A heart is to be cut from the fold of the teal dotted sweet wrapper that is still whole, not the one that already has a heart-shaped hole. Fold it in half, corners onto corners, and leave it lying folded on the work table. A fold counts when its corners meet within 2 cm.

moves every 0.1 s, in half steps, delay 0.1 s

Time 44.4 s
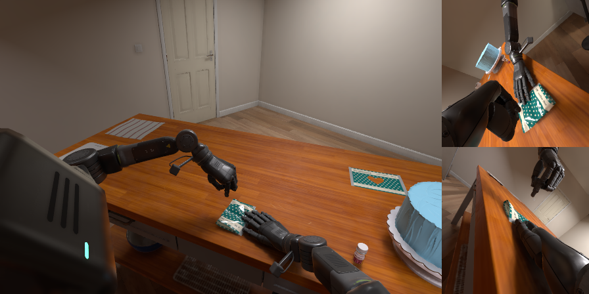C529 R527667383480592535450460577029t556604574i527643597m504653602r482645597l460623585e553595281 L500631402522596515416511554000t521456581i517452625m506457574r490460566l478462560e397596392

L513538447489504489500
L512542461492502494500
L509544472497502498500
Ri499500502 L506538482
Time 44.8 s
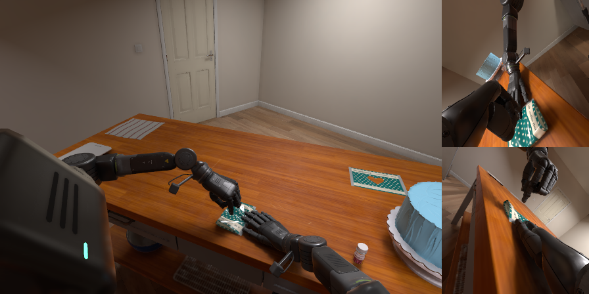C529 R527667383480592535450460577029t556604574i527643597m504653602r482645597l460623585e552595281 L503640391531595505419524554000t521456581i517452625m506457574r490460566l478462560e394599391

Rm500497505 L503532487
L502526491
L501520496
Ri500499501m500497504 L500518497
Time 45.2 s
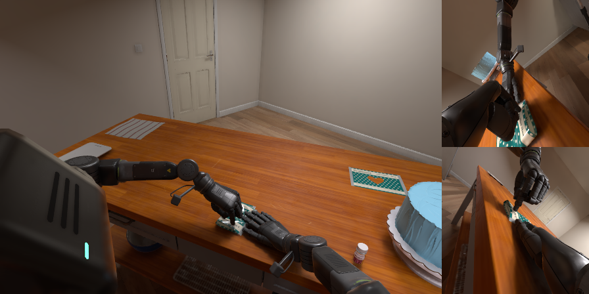C529 R527667383480592535450460577030t556604574i526644597m504654602r482645597l460623585e553595281 L504647388532595504420524555000t521456581i517452625m506457574r490460566l478462560e395601391

L500516497
L500512497
Rm500496504 L501508498
Rm500497503 L500504500
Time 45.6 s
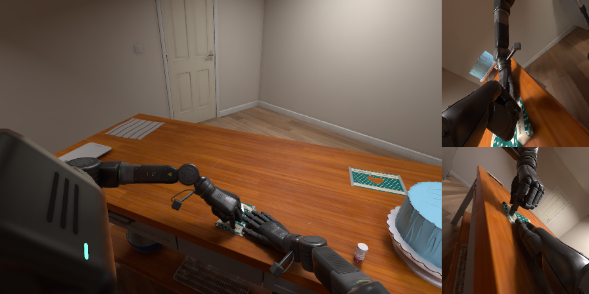C529 R527667383480591535450460576030t556604574i526644597m504653602r482645597l460623585e553595281 L504651388532595504420524555000t521456581i517452625m506457574r490460566l478462560e395602391

Rm500496504 L498502499
Rm500498502
Ri500500499 Li500501500
Rm501498501
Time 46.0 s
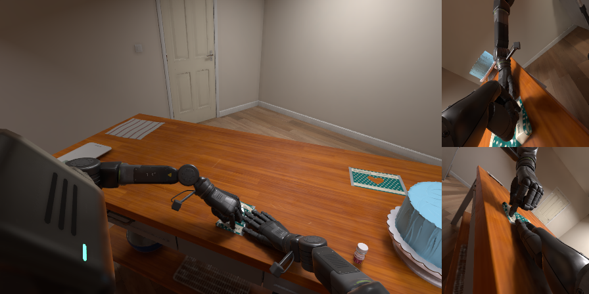C529 R527667383480591535450459576029t556604574i526643598m504652603r482645597l460623585e553595281 L504651388532595505420524555000t521456581i517451625m506457574r490460566l478462560e395602391

Rm501498501
Rm501498500 L500504497
R500502500
R504500505m500500497
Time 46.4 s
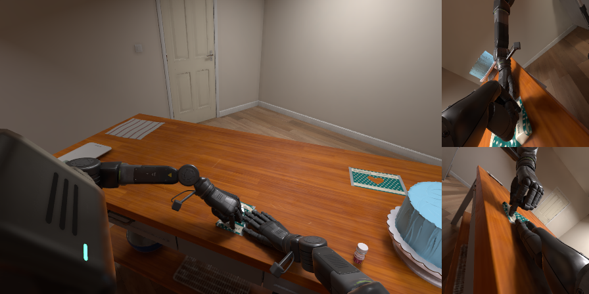C529 R527667383480591535450459576030t556604574i526643597m505653603r482645597l460623585e553596281 L504651388532595505420525555000t521456581i517452624m506457574r490460566l478462560e395602391

R506498509m500498500 L498504499
R507498513
R509498514i500500501m499499502
R508498516
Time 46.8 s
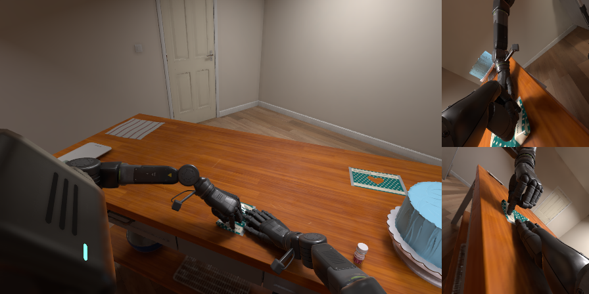C529 R528667385480592535449460577029t556604574i527644596m506653600r482645597l460623585e551596283 L504651388532595505420525555000t521456581i517452624m506457574r490460566l478462560e395602391

R508498516i500499502m499499503
R506498512m498498504
R505498506m498497504
R503500502m498497503
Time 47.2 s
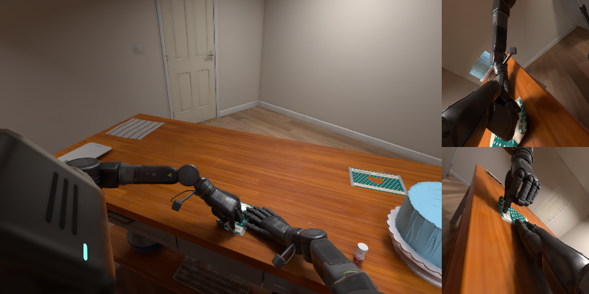C529 R530667388480592535449460576030t556604574i527644597m505653602r482645597l460623585e548597286 L504651388532595504420525555000t521456581i517452624m506457574r490460566l478462560e395602391

hold
hold
R501496498m498498503
R501488498 L498502499
R501478498 L498496499
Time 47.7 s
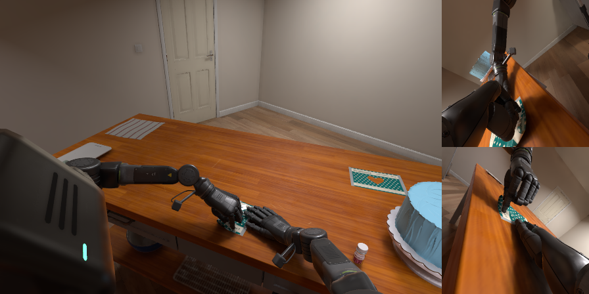C529 R530667389480592535449460576029t556604574i527643597m505653602r482645597l460623585e547598287 L504651388532595504420525555000t521456581i517452624m506457574r490460566l478462560e395602391

R500468497i500500499m499500500 L498488499
R502460494m501502498 L500470497i500499500
R504458488 L498454499
R514452475 L496446512505498504500
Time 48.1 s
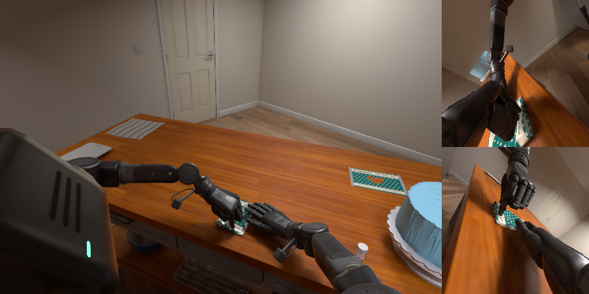C529 R530662389480592534449461577029t556604574i527643597m503652604r482645597l460623585e548593286 L504649388532595504420524555000t521456580i517454624m506457574r490460566l478462560e395601391

R522450464 L491448531508496509500i500498501
R532454449m500500499e532446459 L487448553515494514500i500498501
R537460438e531442453 L483450568518494516500
R542464429e530442447 L480448575519494517500
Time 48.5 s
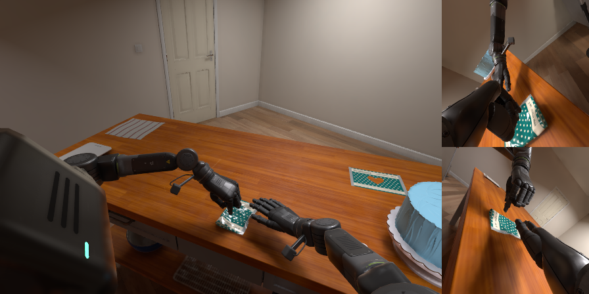C529 R535652382481592534450461577029t556604574i527643597m504653603r482645597l460623585e554583279 L502639395526596510417517554000t521456580i518453624m506457574r490460566l478462560e396598392

R540468428 L480450575521494519500
R531476443 L481450574521492519500
R520484460 L481454571519492517500
R510492480 L483462558516494515500
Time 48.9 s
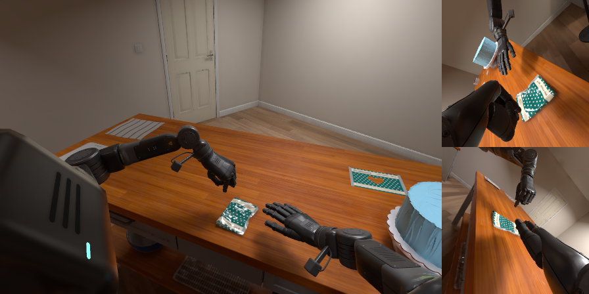C529 R543646369481592535450460577029t556604574i527643597m504653602r482645598l460623585e560574268 L498629412513596525414499551000t521456580i518452625m506457574r490460566l478462560e400596393

R503496492 L488472539511498511500
L495484519
hold
hold
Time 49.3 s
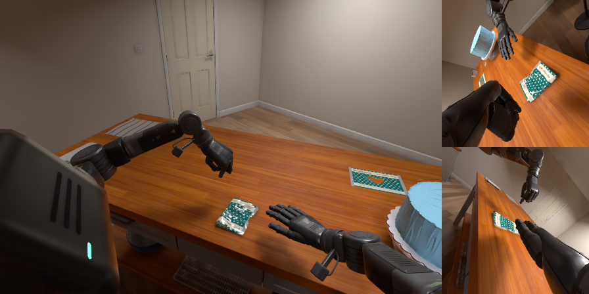C529 R544645367480592534450461577029t556604574i527643597m504653602r482645598l460623585e561573266 L495623421505594532413488548000t521456580i518452625m506457574r490460566l478462560e404594394

hold
hold
R491504506 L498504496498500496500
R481514515 L498512493493502492500
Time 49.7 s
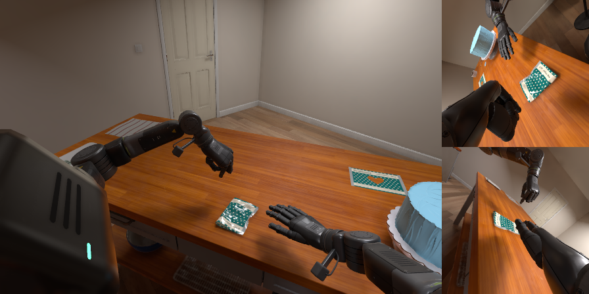C529 R544645366480592534450461577029t556604574i527643597m504653602r482645598l460623585e561573266 L495623421505594533413488548000t521456580i518452625m506457574r490460566l478462560e404594394

R464528533 L496524489485506483500
R455536546 L495532486480510477500
R448544551 L494540485478510473500
R452542546 L497540485479510471500
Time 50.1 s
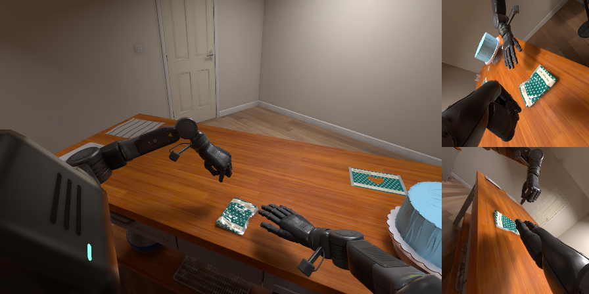C529 R538651373480592534450461577029t556604574i527643597m504653602r482645598l460623585e558577273 L495628419516596524415502552000t521456580i518452625m506457574r490460566l478462560e399596393

R462544534 L498540483478510473500
R476542522 L498540483479508474500
R484536511e490542513 L500544487483506479500
R492528504e496536505 L500546490488504486500
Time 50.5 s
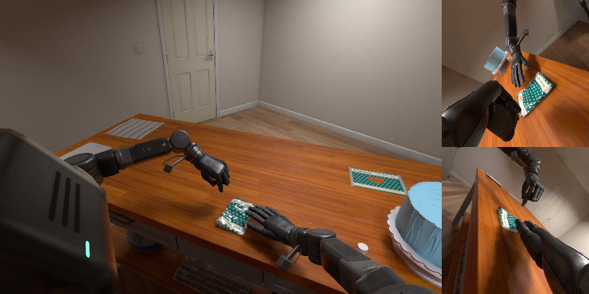C529 R530660381480592534450461577029t556604574i527643597m504653602r482645598l460623585e553586281 L495637416535593507421526555000t521456580i518452625m506457574r490460566l478462560e394599391

R496522499e499530502 L502546491
R498520499e498526503 L503544492
R500512497e499518502 L506534492
R500508497e498512499 L508526493
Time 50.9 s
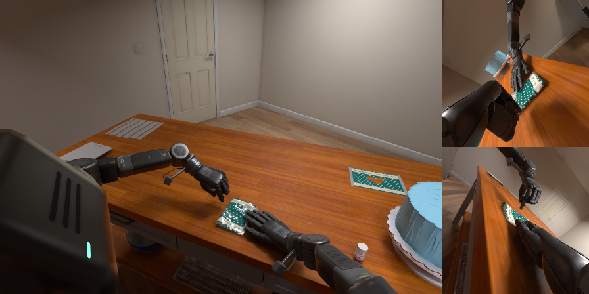C529 R529666382480592534450461577029t556604574i527643597m504653602r482645598l460623585e553593281 L496647415541591502424534555000t521456580i518452625m506457574r490460566l478462560e394602390

R500502497e500508497 L508512493
Rm500500501 L505504494
R498500499
R497498500i500500501
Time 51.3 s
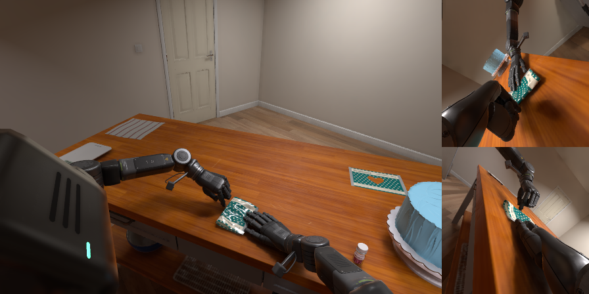C529 R529667382480592534450460577030t556604574i527644596m504654601r482645597l460623585e553595281 L497650414541591502424533555000t521456580i518452625m506457574r490460566l478462560e395604391

R494498501 L500498497
R493498502m501498502
R493498502
R494500501
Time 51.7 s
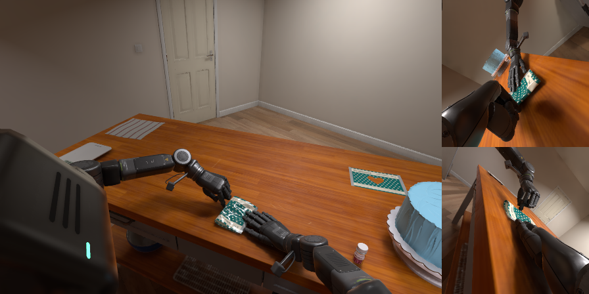C529 R528667383480592534450460577030t556604574i527644596m504654601r482645598l460623585e552595282 L497651414541591502424533555000t521456580i518452625m506457574r490460566l478462560e395604391

R496500499
hold
Ri500499501
Rm501498502
Rm501498503
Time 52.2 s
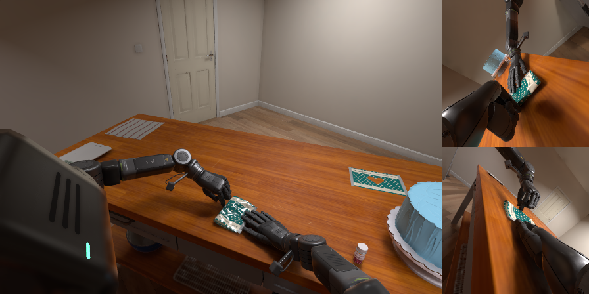C529 R527667383480592535450460577030t556604574i527644597m504654601r482645598l460623585e552595282 L497651414541591502424533555000t521456580i518452625m506457574r490460566l478462560e395604391

hold
Ri499498501
hold
hold
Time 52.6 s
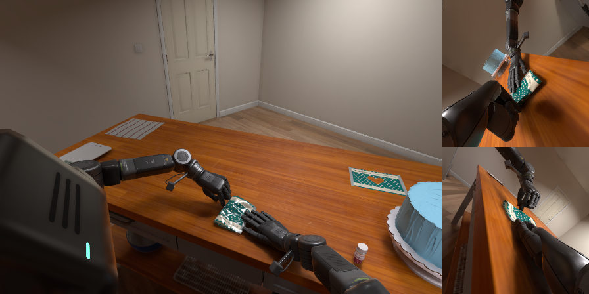C529 R527667383480592535450460577030t556604574i527643597m505654602r482645598l460623585e552595282 L497651414541591502424533555000t521456580i518452625m506457574r490460566l478462560e395604391

Ri500499501
R500498497 L498494499
R500494497 L497486500
R501486496 L496474502
R502478497i500500501m500498501 L495458506503500502500
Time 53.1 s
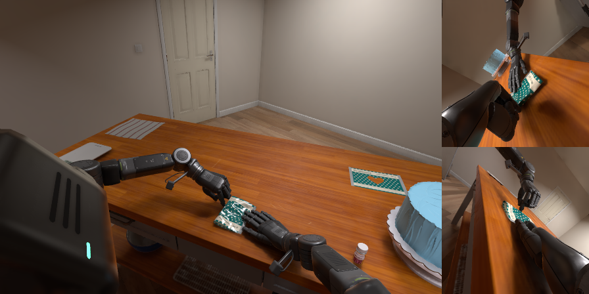C529 R527666383480592535450460577029t556604574i526642597m505653603r482645598l460623585e552595282 L497649414541591502424533555000t521456580i518452625m506457574r490460566l478462560e395604391

R505470494i500501500 L496446515508498509500
R513472487m499501498 L503438522514494518500
R524476478e507468490 L511432529519492525500
R535480471m500502499e510468487 L516430532521490529500
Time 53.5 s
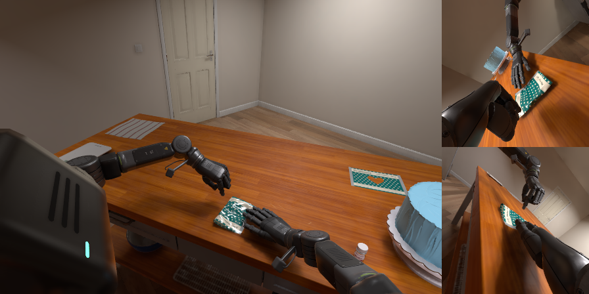C529 R529662382481592534450461577029t556604574i526643597m504652603r482645598l460623585e553591281 L496639418533594509420523555000t521456580i518452625m506457574r490460566l478462560e396601391

R535484471e511474486 L514436531521490526500
R527490475 L510450523517492521500e540478513
R518492483 L506466515510496513500e527482508
L501482506505498506500
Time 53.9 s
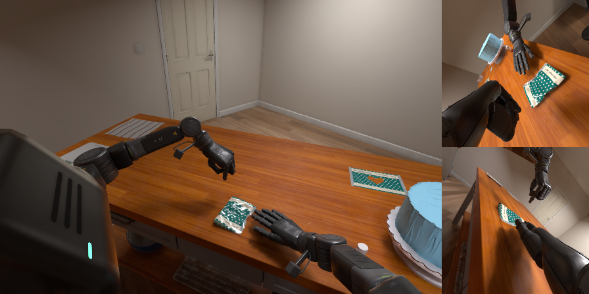C529 R536659377480592534450461577030t556604574i526643597m505654602r482645598l460623585e556585277 L499628425516596522415502552000t521456580i518452625m506457574r490460566l478462560e404596394

hold
hold
hold
hold
hold
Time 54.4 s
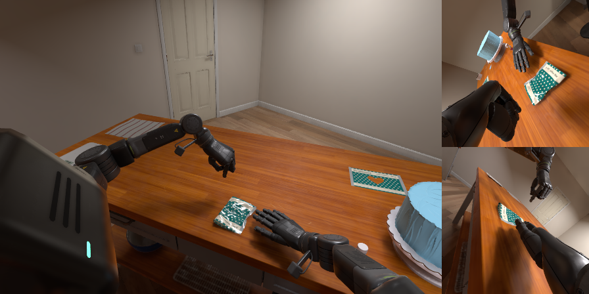C529 R536659376480592534450461577030t556604574i526643597m505654602r482645598l460623585e556585277 L499627426515596524414500551000t521456580i518452625m506457574r490460566l478462560e406595395

hold
L501498496
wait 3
Rl502494506
Rl503494507
Rl503495506
Rl502496505
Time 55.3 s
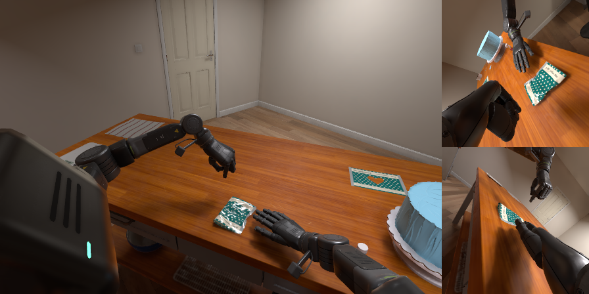C529 R536659376480592534450461577030t556604574i526643597m505654602r482645598l462619590e556585277 L499627426515596524414500551000t521456580i518452625m506457574r490460566l478462560e406595395

Rl501496504
hold
hold
hold
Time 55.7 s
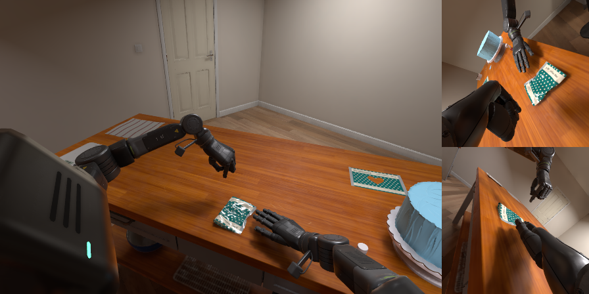C529 R536659376480592534450461577030t556604574i526643597m505654602r482645598l464614595e556585277 L499627426515596524414500551000t521456580i518452625m506457574r490460566l478462560e406595395

hold
R492498504 L499508494500502497500
R483498515 L499522492498502493500
R469498527 L499542489495504486500
R461496538e474516531 L498558486495506484500
R454498543e472526534 L497564485495506484500
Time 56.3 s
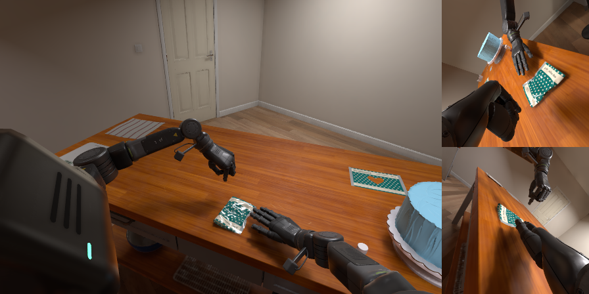C529 R533659380480592534450461577030t556604574i526643597m505654602r482645598l464614595e554586279 L499631424520596522415505553000t521456580i518452625m506457574r490460566l478462560e404597394

R456498544e466522534 L498560486495504486500
R462504536e467524533 L500552487497502490500
R471510525e472522527 L501544488
R482518514 L504534488
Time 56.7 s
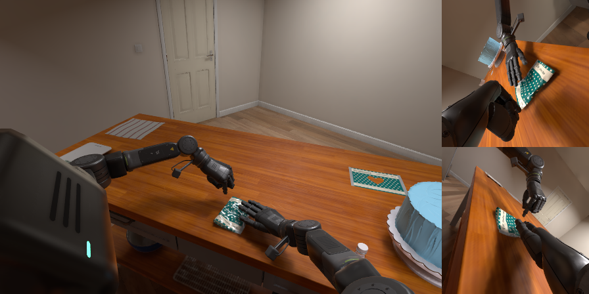C529 R524660389480592534449461577030t556604574i526643597m505654602r482645598l464614595e548590286 L499644422529594518418515555000t521456580i518452625m506457574r490460566l478462560e399601393

R491518506 L507524488
R497516500 L507514490
R497514498 L505506494
R500508497
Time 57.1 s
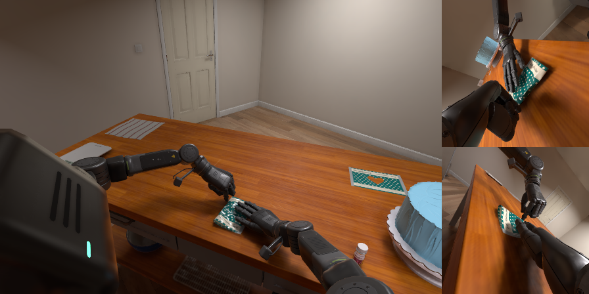C529 R522664391480592534450461577030t556604574i526643597m505654602r482645598l464614595e545594289 L500650421530594518418515555000t521456580i518452625m506457574r490460566l478462560e400603392

R500504497 L500496497
hold
R500500497
hold
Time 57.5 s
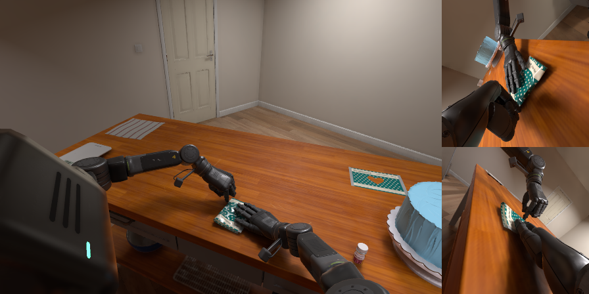C529 R522665391480592534450460577030t556604574i526643597m505654602r482645598l464615594e545595289 L500651420530594518418515555000t521456580i518452625m506457574r490460566l478462560e400603393

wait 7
R496498499
R494498501
R493498502
R493500502
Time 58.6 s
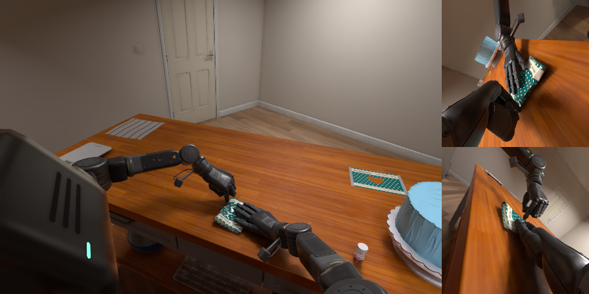C529 R521665392481592535450460577030t556604574i526643597m505654602r482645598l464615594e545596289 L501651420530594518418515555000t521456580i518452625m506457574r490460566l478462560e400603393

R493500502
R493498502
R494498501
R496498499
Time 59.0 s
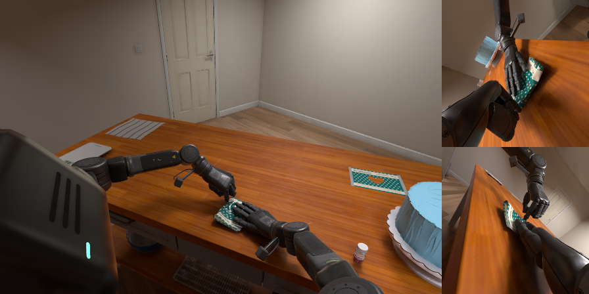C529 R520665393480592535450460577030t556604574i526643597m505654602r482645598l464615594e543596290 L500651420530594518418515555000t521456580i518452625m506457574r490460566l478462560e400603393

hold
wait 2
R500494497 L497494500
R500488497 L494490501
R500476497 L490482503
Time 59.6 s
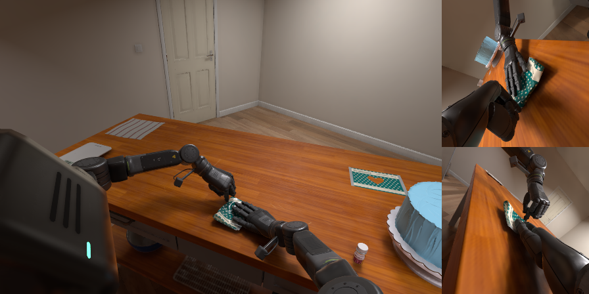C529 R520665393480592534450460577030t556604574i526643597m505654602r482645598l464615595e543596290 L500650421530594518418515555000t521456580i518452625m506457574r490460566l478462560e400603393

R501468496 L488476503
R503462492 L488462503502500501500
R509464489 L490450503502498504500
R523468477 L493434500507496510500
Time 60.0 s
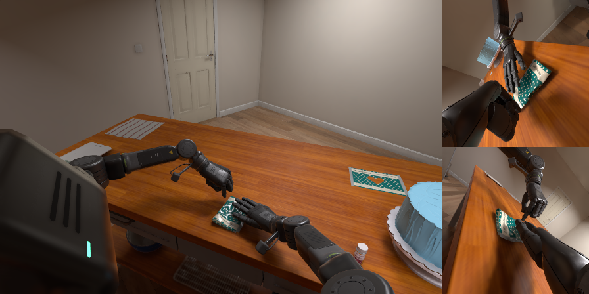C529 R520659392481592534449461577030t556604574i526643597m505654602r482645598l464614595e544591289 L498645422529594518418514555000t521456580i518452625m506457574r490460566l478462560e398601392

R534474463 L494426495513492520500
R546480450 L496420489516490525500
R551486440 L496424489515490527500
R557494433e538474454 L496440492513492523500
